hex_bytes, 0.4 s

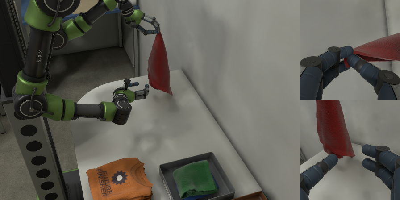R -36 905 1146, 58 20 79, 80 0 -60, 35, tips 0 -27 145, 12 25 147, -12 25 147. L 34 744 1358, 87 49 -12, -48 87 8, 0, tips 0 2 145, 12 -4 146, -12 -5 146. Base. Camera 1152, 0 65 76, 100 0 0

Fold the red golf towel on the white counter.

7027CB8047FE81C7FCB898008008008008008008008008009B977677B8D26A075DFFF800800800800800800800800800800800800
